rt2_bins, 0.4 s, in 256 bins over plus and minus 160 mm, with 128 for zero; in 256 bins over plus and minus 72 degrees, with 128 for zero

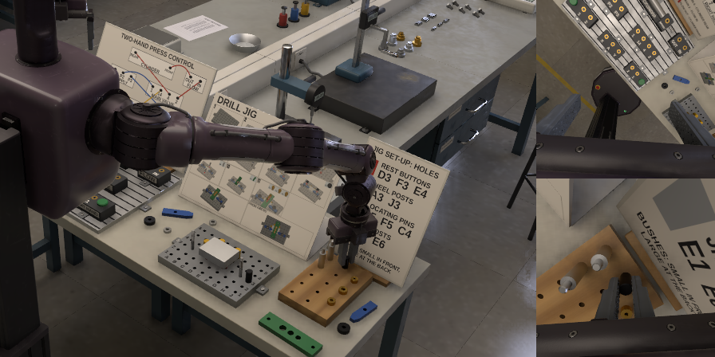R 538 -473 52, 0 0 -100, 82 -57 0, 15. L 367 249 454, 0 0 -100, 64 -77 0, 110. Base. Camera -858 -992 1274, 73 39 -57, 52 -85 8

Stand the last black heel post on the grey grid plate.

0 128 129 152 128 128 128 237 128 128 128 128 128 128 0 128 128 128
